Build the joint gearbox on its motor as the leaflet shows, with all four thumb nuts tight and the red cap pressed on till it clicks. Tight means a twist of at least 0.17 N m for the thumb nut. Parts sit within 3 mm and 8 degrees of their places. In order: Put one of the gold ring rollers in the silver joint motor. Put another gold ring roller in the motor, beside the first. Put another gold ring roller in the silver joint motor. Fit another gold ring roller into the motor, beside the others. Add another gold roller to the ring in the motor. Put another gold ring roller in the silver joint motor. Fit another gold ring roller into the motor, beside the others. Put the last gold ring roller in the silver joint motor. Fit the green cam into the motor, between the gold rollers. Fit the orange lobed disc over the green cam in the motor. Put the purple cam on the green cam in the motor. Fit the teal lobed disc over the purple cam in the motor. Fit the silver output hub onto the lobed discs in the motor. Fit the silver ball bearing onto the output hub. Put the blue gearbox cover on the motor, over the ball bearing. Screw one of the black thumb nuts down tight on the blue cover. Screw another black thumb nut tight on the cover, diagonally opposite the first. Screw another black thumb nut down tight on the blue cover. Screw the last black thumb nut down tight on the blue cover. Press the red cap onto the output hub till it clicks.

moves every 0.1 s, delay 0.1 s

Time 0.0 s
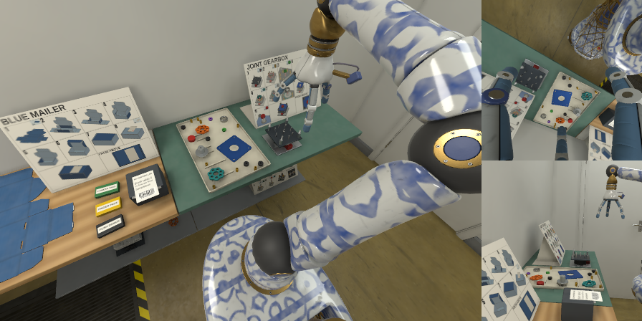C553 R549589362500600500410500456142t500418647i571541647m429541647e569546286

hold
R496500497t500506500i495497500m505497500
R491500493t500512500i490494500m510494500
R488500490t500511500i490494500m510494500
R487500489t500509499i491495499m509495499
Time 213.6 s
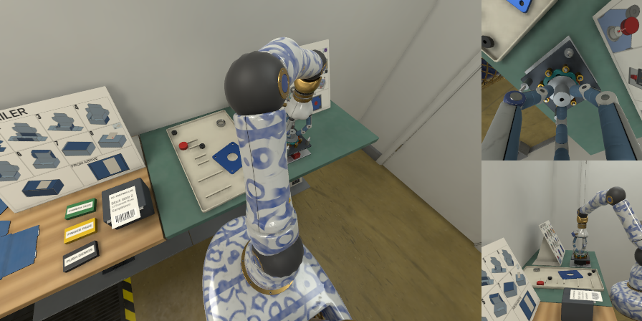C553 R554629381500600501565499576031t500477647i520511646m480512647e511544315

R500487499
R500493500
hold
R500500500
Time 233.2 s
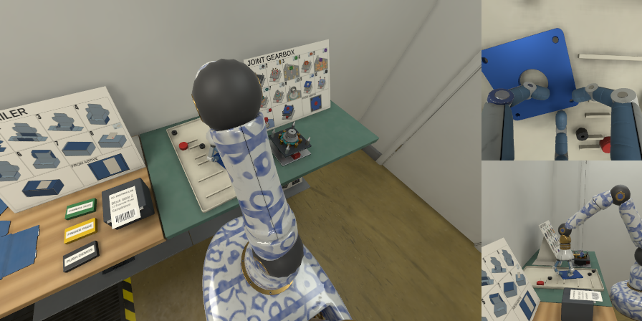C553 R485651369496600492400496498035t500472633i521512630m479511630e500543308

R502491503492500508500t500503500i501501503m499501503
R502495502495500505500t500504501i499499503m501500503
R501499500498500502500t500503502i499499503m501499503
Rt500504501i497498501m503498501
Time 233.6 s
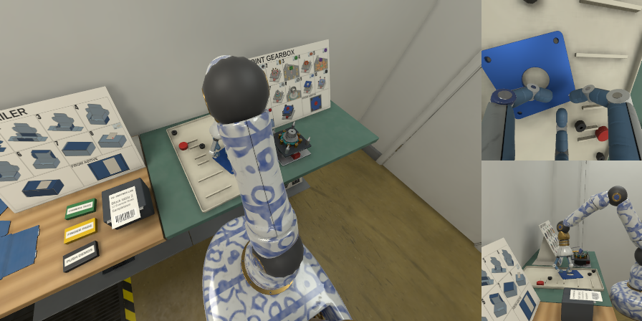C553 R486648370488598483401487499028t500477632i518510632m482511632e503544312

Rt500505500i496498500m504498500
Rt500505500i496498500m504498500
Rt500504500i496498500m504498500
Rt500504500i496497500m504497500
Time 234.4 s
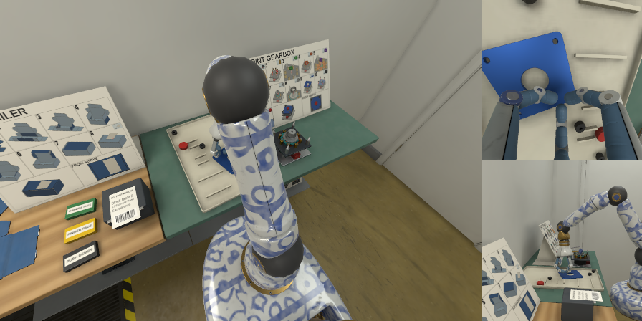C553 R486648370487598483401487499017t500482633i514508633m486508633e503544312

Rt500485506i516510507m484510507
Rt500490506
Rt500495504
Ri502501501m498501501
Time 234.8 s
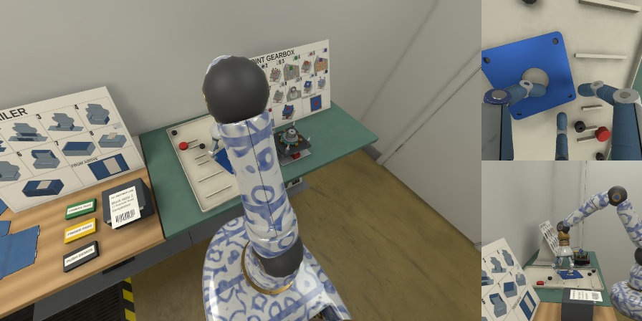C553 R486648370487598483401487499057t500464638i531519639m469519639e503544312

Rt500499501
Rt500499500
Rt500500499
R500497500t500500499
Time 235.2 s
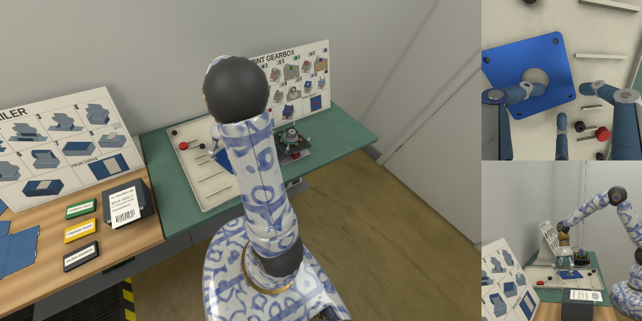C553 R486648370487598483401487499059t500463639i532519639m468519639e503544312

R500492500t500499500
R500488500t500499501
R500485500
R500487500
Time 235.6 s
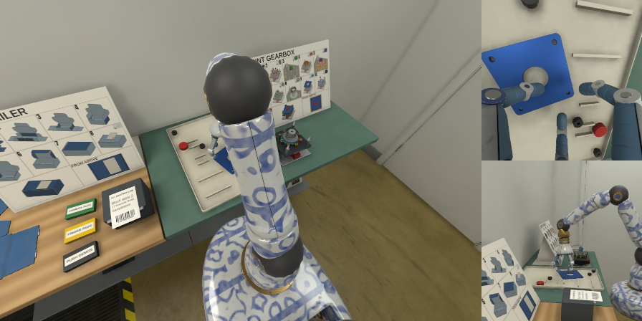C553 R485643370487598483401487499060t500462639i532519639m468519639e504543310

hold
hold
hold
hold
hold
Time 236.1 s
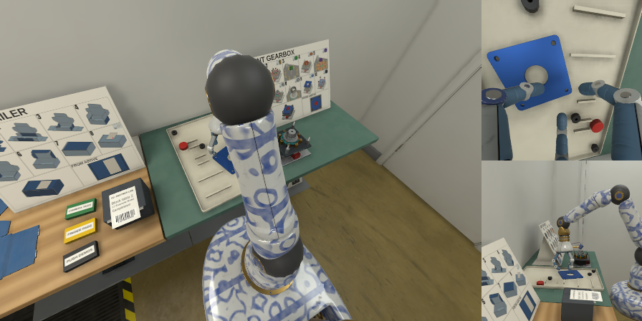C553 R485642370487598483401487499060t500462640i532519639m468519639e505543310

hold
R499505498505500495500
R498510497510500490500
R498511496512500488500
R498510497511500489500
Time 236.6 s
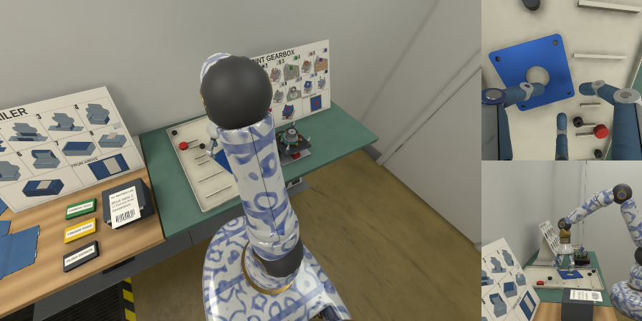C553 R485645369497600492400496498060t500462640i533519639m467519639e503542307

R498507498507499493500
R499504499503499497500
R500505500
R500507500
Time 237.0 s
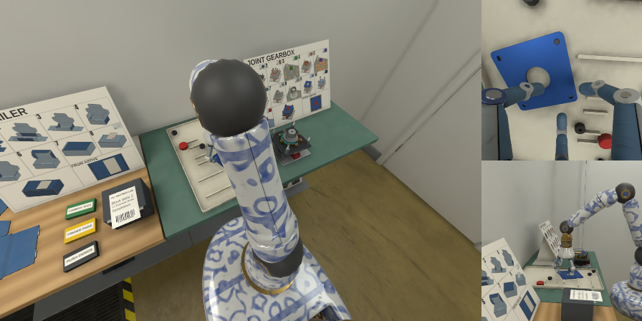C553 R485648369505600501400505498060t500462640i533519639m467519639e501541303

R500509500
R501509500
R501507500
R500505500
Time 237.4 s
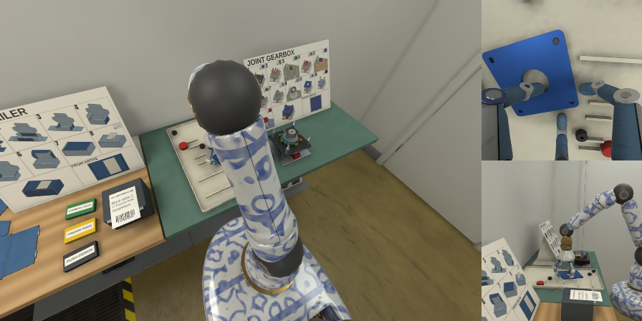C553 R485652369505600501400505498060t500462640i533519639m467519639e500542305

R500506500
R500507500
hold
hold
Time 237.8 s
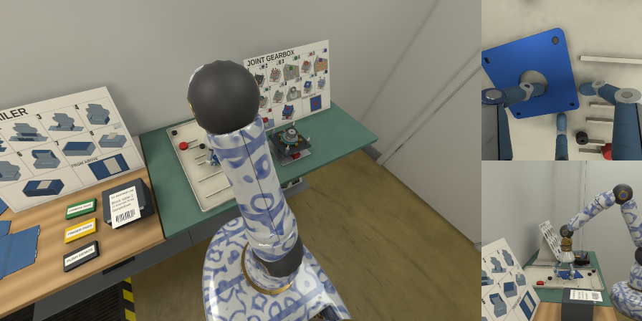C553 R485653369504600501400505498060t500462640i533519638m467519638e499542306

Rt500502498i496498497m503499497
Rt500506494i495497495m505497495
Rt500505494i495497495m505497495
Ri495498498m505497498
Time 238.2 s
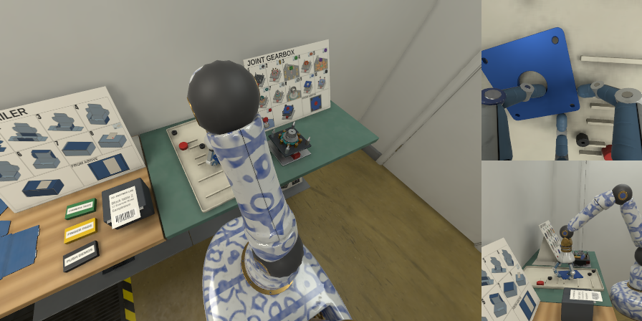C553 R485654369505600501400505498050t500467634i529516634m471516634e499543306

Rt500501498i500501500m500500501
Rt500503501i496498499m504498499
Rt500501504i495497498m505497498
Rt500501502i494496497m506496497
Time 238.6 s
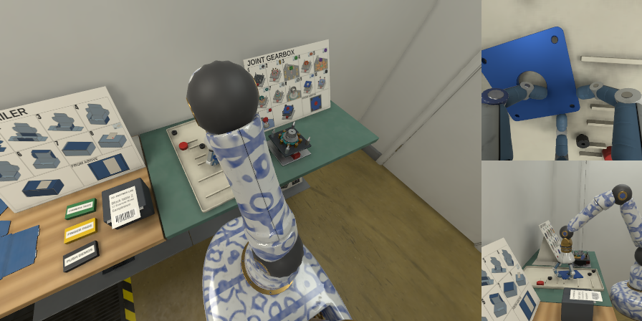C553 R485654369505600501400505498048t500468635i527516633m472516633e499543306

R500501500t500502500
hold
Ri495497498
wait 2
R500501500499500501500
R500499500t500504499i494496497m507496497
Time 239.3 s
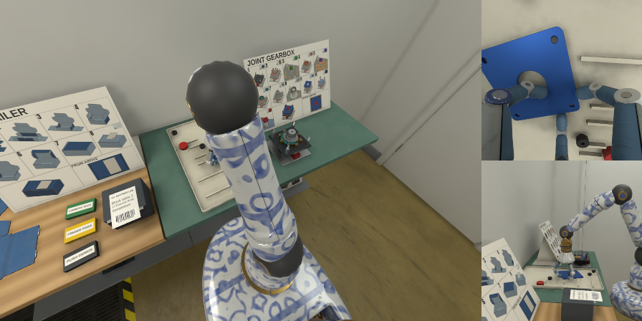C553 R485654369505600500400505498047t500468635i527516633m473516633e499543306

R501498500498500502500
R501496501497500504500
R501494502495501505500t500506498i493495497m507495497
R501492502493501506500
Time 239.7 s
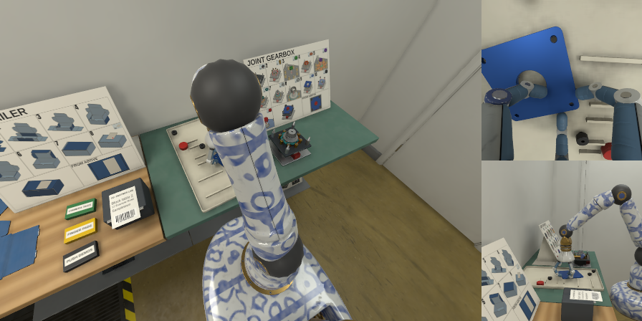C553 R485652369500600496400500498047t500467635i527515633m474516633e501543308

R502491501493500508500t500507497i492495496m508494496
R502490502492499508500t500508497i491494496
R503489503492500508500t500509496i491494495m509493495
R502492502492500508500t500510496i490493495m510493495
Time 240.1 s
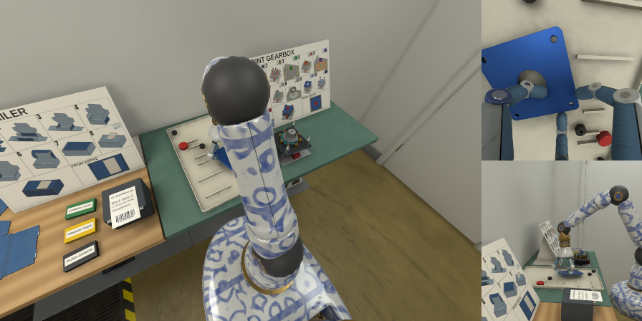C553 R485649369491598485400491498047t500467636i526515633m474515633e503543311

R500495496495499505500
R497498490498497502500t500511495i489492494m511492494
R494499485500496500500
R494500484500496500500t500513494i487491493m512491493
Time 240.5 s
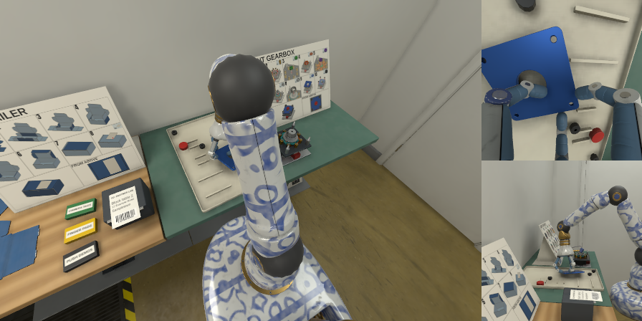C553 R485647366486597479401484496047t500467636i526515633m474515633e505544313

R493500483500496500500
R493500481500496500500t500514493i486490492m514490492
R493499480499496500500
R493499480499495500500t500515492i485489491m515489491
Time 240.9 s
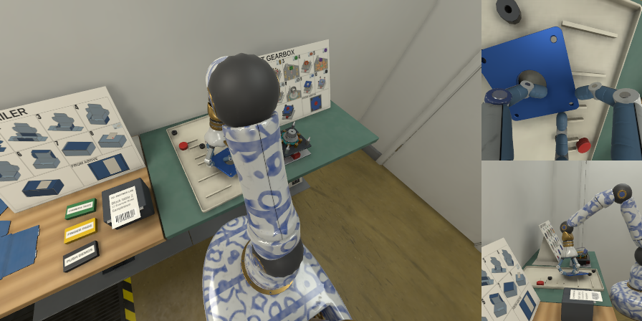C553 R481647358487597478402485489046t500467635i526515633m474515633e506541307

R492499481500495501500
R493499481500495501500t500517491i483489490m516488490
R493499482499495500500
R494500484499496500500t500518490i482488488m517487489
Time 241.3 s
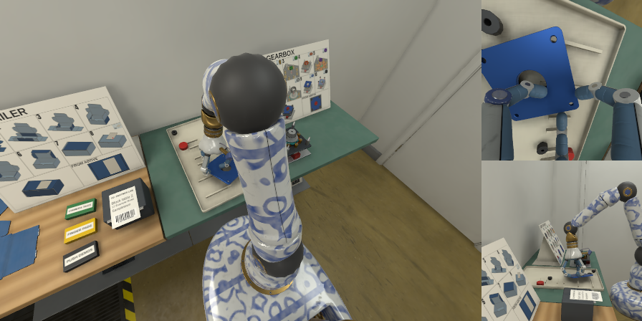C553 R478647349489597477403484481046t500467635i526515633m474515633e507539302

R495500485500497500500
R495500487501497500500t500519489i481486487m519486488
R496503491504498498500
R498505496507500495500
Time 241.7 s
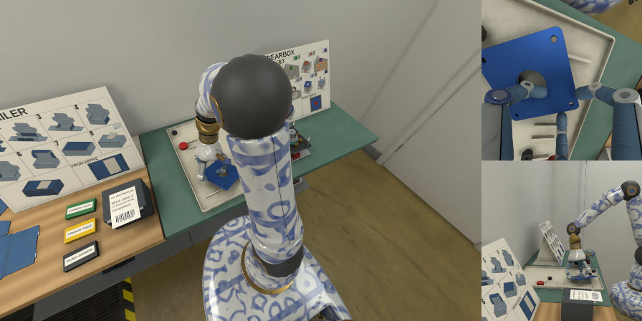C553 R476647344490597478404485477046t500467635i526515633m474515633e508538299

R498506497509500494500
R498505497510500494500
R499505497509500495500t500520488m519485488
R499505498508500495500
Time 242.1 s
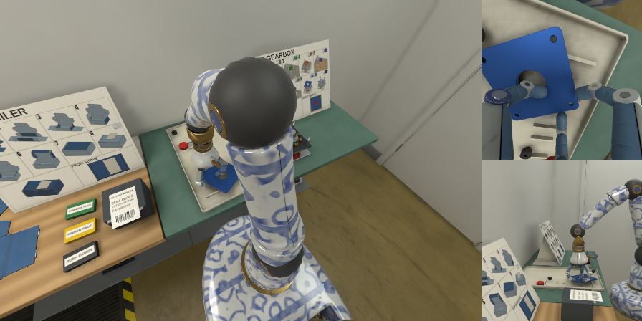C553 R476650343499600493403498476046t500467635i526515633m474515633e508536294

R499504499507500495500
R499503499505500496500
R500502499503500498500
hold
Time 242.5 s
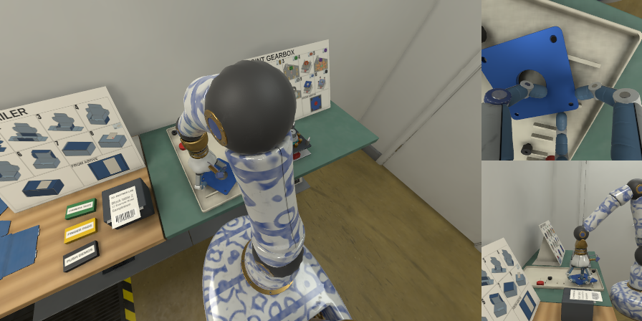C553 R475651343505600501403505476046t500467636i526515633m473515633e507536292

Ri482486489
hold
Rt500515493i486489493m514489492
Rt500506498i495496498m505496498
Rt500499500i500500501m499500500
Rt500498502i501501500m499501500
Ri502501500m498501500
Rt500497504i503502501m497502501
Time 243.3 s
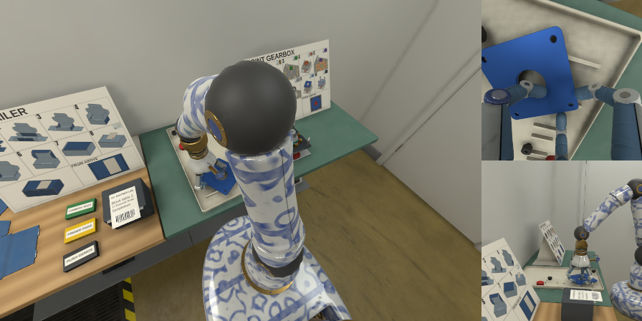C553 R475652343505600502403505476047t500466636i526515633m473515633e507536292

Rt500494506i506504507m493504507
Rt500491505m495504506
Rt500497502m497502504
Rt500500499i501500501
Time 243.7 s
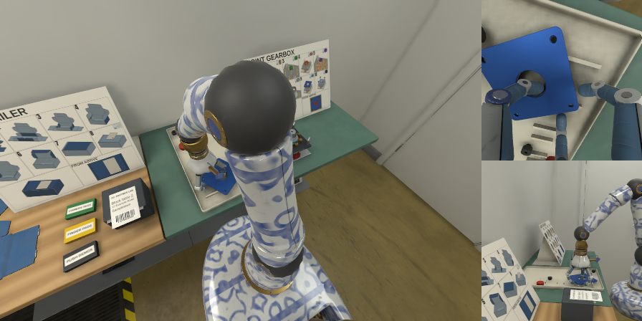C553 R475652343505600502403505476062t500459642i532519639m467519639e507536292

Rt500503498m501500500
Rt500504497
R500499500t500503498
R500495500
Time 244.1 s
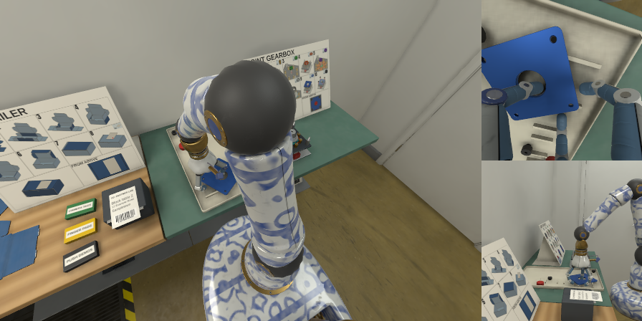C553 R475652343505600502403505476060t500462640i533519640m467519640e507536292

R500490500
R500486500
R500483500
R500482500
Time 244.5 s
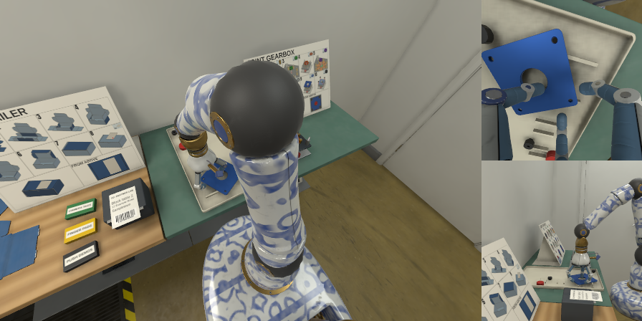C553 R475647343505600502403505476060t500462640i533519640m467519640e510535289

R500483500
R500489501
hold
R500500500
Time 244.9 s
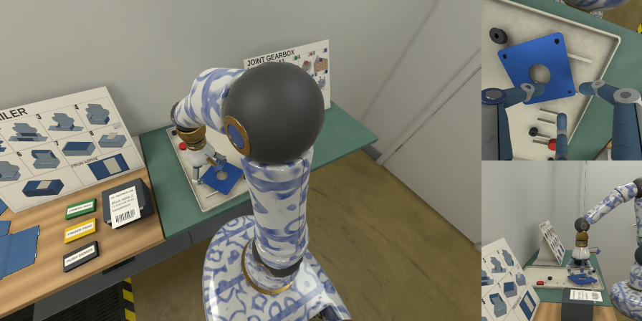C553 R475641343505600502403505476060t500462640i533519640m467519640e513534288

hold
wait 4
Rt500504507i507504503m493504503
hold
Rt500504506i506504503m494503503
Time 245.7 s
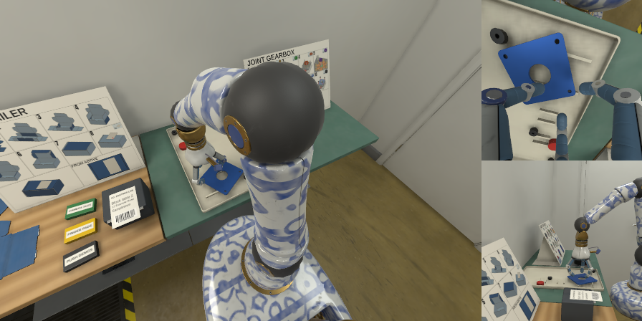C553 R475641343505600502403505476061t500463641i534520640m466520640e513534288

Rt500504505i505503502m495503502
Rt500506504i505503502m495503502
Rt500509502i505503502m495503502
Rt500514499i505503502m496502502
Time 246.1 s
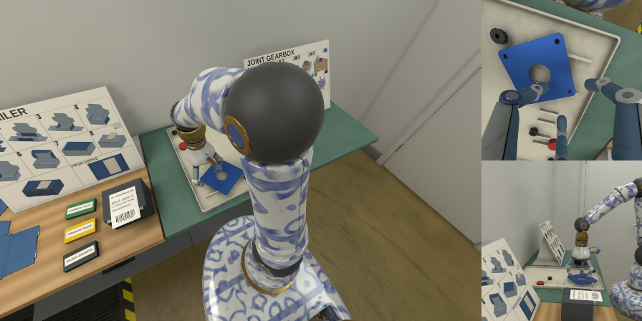C553 R475641343505600502403505476070t500469650i542524644m458524644e513534288

Rt500516498i505503502m496502502
Rt500516497i505503502m496502502
Ri505503502m495503502
Ri505503501m495503501
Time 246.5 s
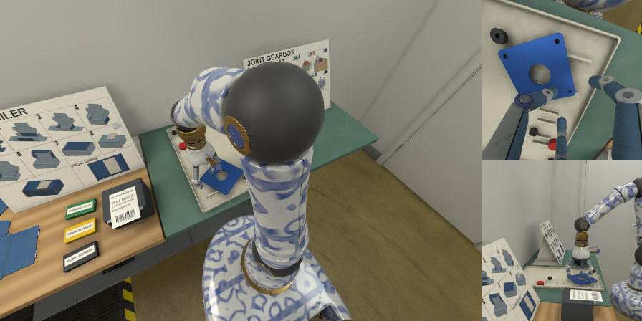C553 R475641343505600502403505476067t500489648i550529647m452528647e513534288

Ri505503501m495503501
R501500500500501500500i505503501m495503501
R505498500500504499500i505503501m495503501
R510496499501509498500i505503500m495503500
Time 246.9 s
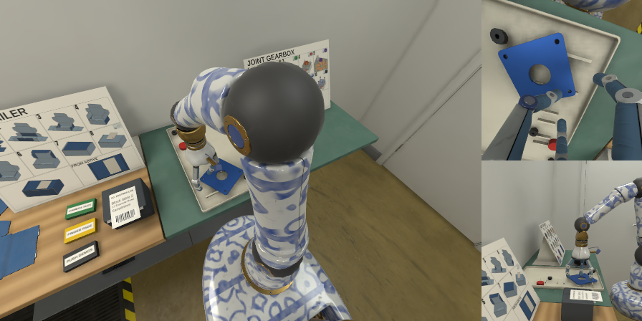C553 R476641343505600501403505478075t500492647i556532648m445532648e513534288

R518496498501517496500i505503500m495503500
R525497497500525493500i506503500m495503500
R526499497499529492500i505503500m495503500
R526500498499530492500i505503499m495503500
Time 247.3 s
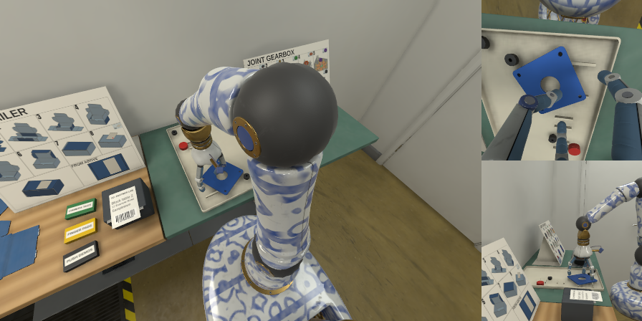C553 R483640342511599500401511502084t500492647i562536648m439535648e515534286

R525503498498529492500i506503499m495503500
R522505498498526493500i506503499m495503499
R515507499498518495500i504502499m495503499
R508507500499510497500m496502499
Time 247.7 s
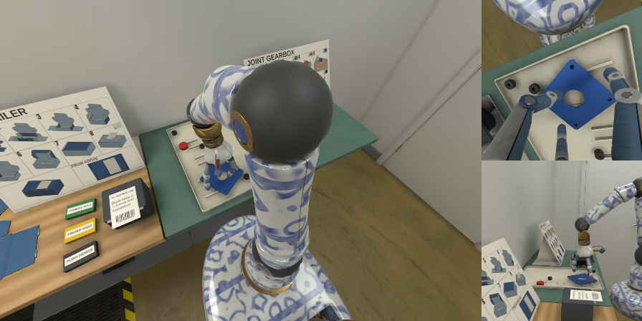C553 R495641341520597490414523545096t500492647i570540647m432539648e514534289

R503505500499505499500
hold
hold
hold
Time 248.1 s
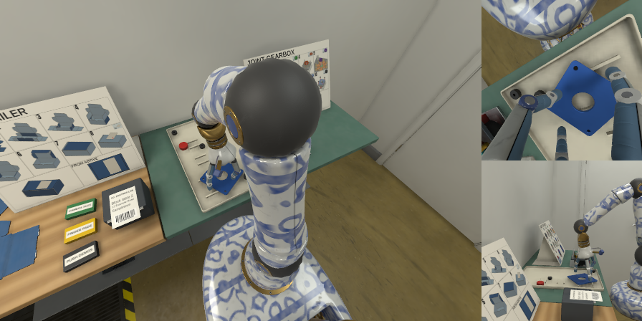C553 R496643341521597487417524551099t500492647i571541647m429541647e513535290

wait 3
R500502500
R500505500
R500509501
R500511500
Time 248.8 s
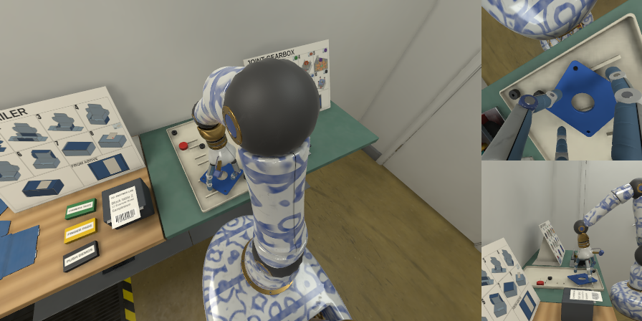C553 R496645341521597487417524551099t500492647i571541647m429541647e511535291

R500509500
R500505500
hold
hold
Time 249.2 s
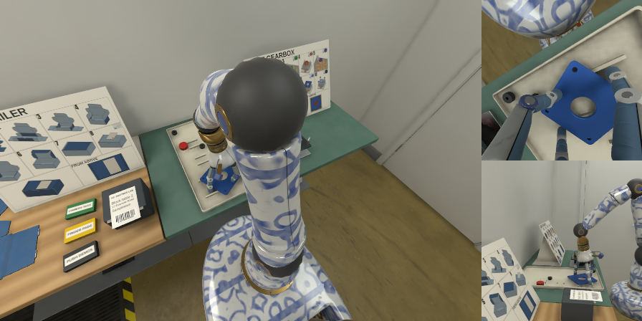C553 R496648341521597487417525551099t500492647i571541647m429541647e510536293

hold
Ri498499500m500500499
Ri495497501m504498501
Ri495497501m504498501
Ri494497501m506497501
Ri494497501m505497501
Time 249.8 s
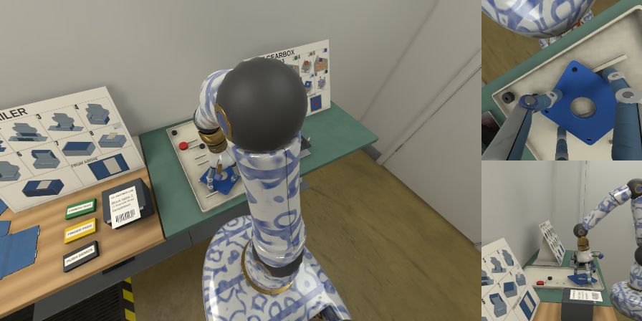C553 R496648341521597487417524551092t500492647i566538648m432539647e510536293

Ri492496501m506497501
Ri490496502m509496502
Ri487496502m510496502
Ri484496503
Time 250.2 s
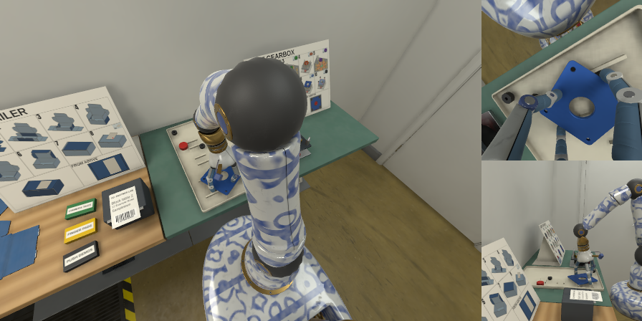C553 R496648341521597487417525551090t500492647i564535648m433537647e510536293

Ri483496503
Rt500500499
hold
hold
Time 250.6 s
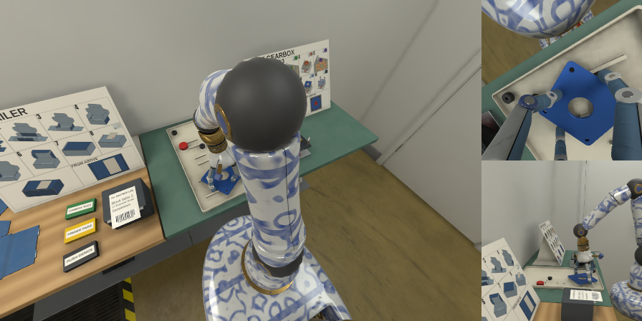C553 R496648341521597487417525551088t500492646i562534648m431536646e510536293

R500496500t500500501
R500493500
R501492500i486498502m512497503
R501490500
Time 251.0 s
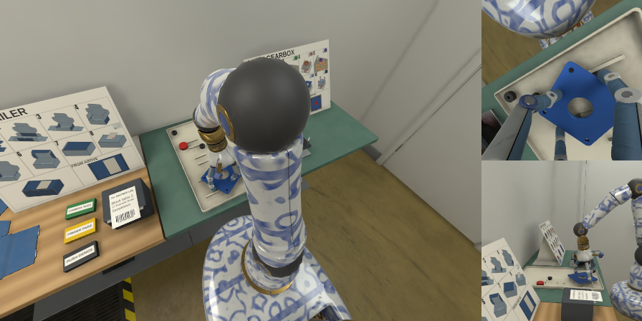C553 R496646341521597487417524551088t500492647i562534649m431536646e511535292

R502482501500501500500
R505474503500502500500
R516468509500505500500
R527465514500508500500
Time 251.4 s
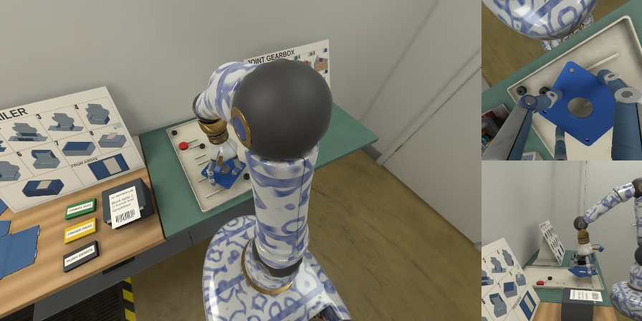C553 R498638342521597487419524553088t500492647i562534649m431536646e515534289

R534465517500509500500
R537467519500510499500
R539471520500511499500
R541476521500512500500
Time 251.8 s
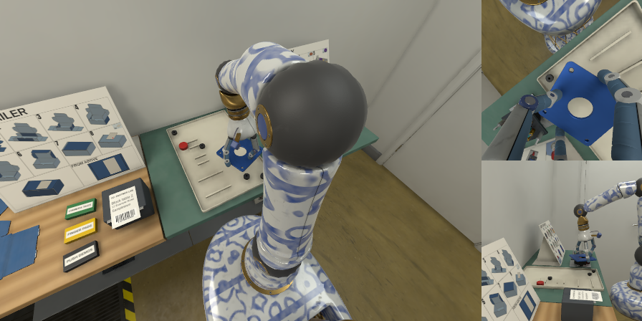C553 R514623349518597484427524564088t500492647i562534649m431536646e521533286

R543484522500512499500
R545491524500512499500
R546496524500511499500e490506525
R547498524501511499500e489508530
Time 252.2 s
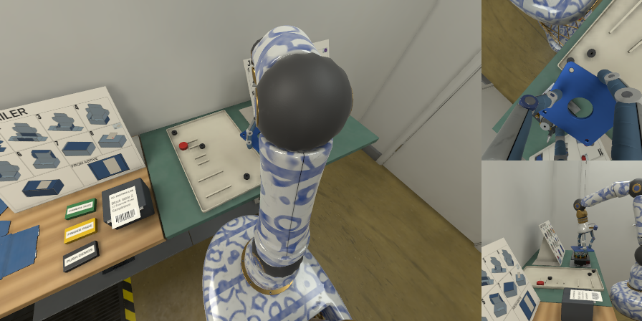C553 R535616360514597480442525577088t500492647i562534649m431536646e519535295

R546500524501510499500
R545502523501509499500
R537507519501508499500
R528512514501506499500
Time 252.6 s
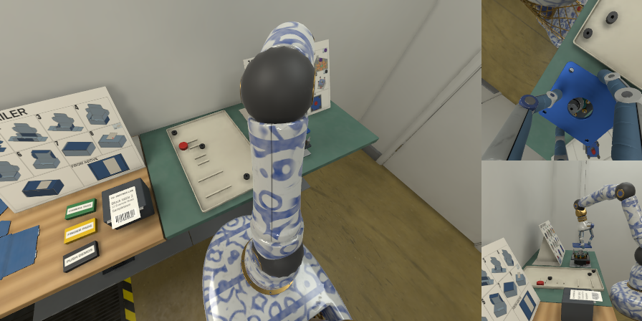C553 R552617368512597478452525584088t500492647i562534649m430536646e517539306

R516513509501504500500
R506511504501502500500
R501506501
hold
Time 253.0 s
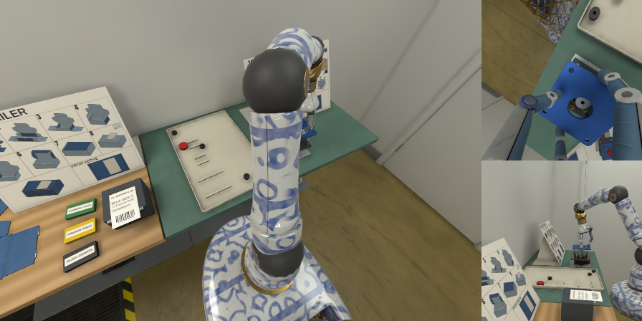C553 R558622372511597478457525587088t500492647i562534649m431536646e518543315

hold
hold
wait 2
R498501501499500501500
R497503502
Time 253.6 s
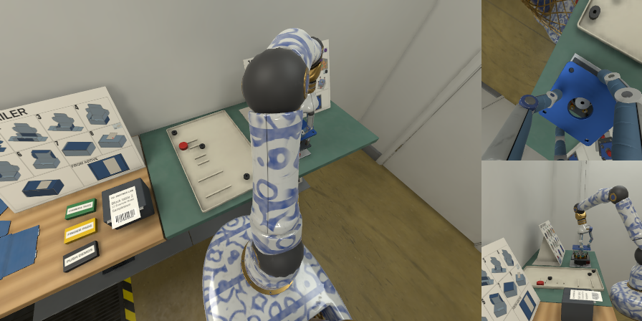C553 R558622372511597477457525587088t500492647i562534649m431536646e517543315

R498503502499500501500
R499502500
R500506500
R500510500
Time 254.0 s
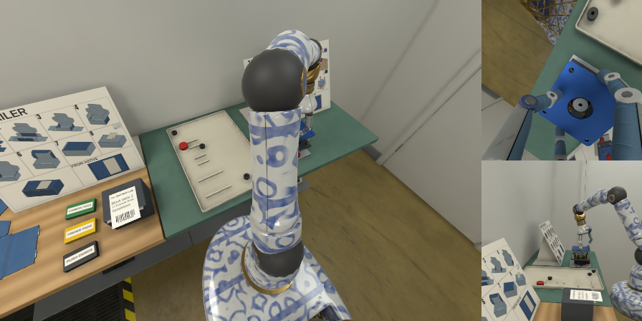C553 R557624372510597476457526586088t500492647i562534649m431536646e517544316

R500510500
R499507500
R499503500
hold
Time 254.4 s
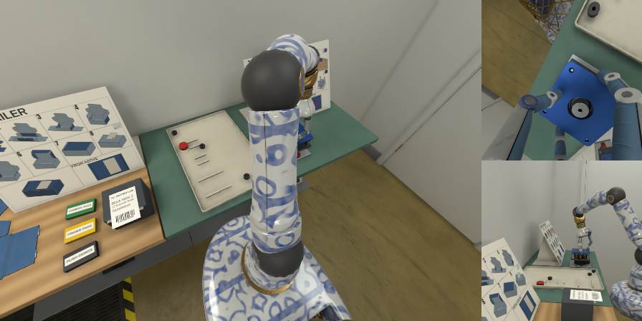C553 R557628372510597476457526586088t500492647i561534649m430536646e517544318

hold
hold
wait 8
R500505500
R500510500
